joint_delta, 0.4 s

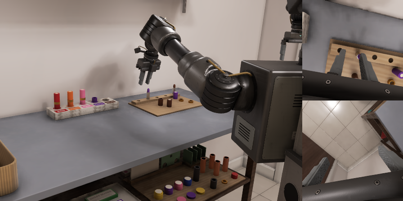R joints 141 16 -141 68 -84 55 122, 572 -312 263, 0 0 -100, 0 100 0, 110. L joints 116 25 -123 57 -76 17 -30, 701 382 110, 25 15 -96, 49 -87 -1, 32. Torso joints 548. Base. Camera -761 623 460, 94 -18 -29, -17 -98 5

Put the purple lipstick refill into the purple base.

R500501500501500500500500 L484476509490504496515500 B500500500
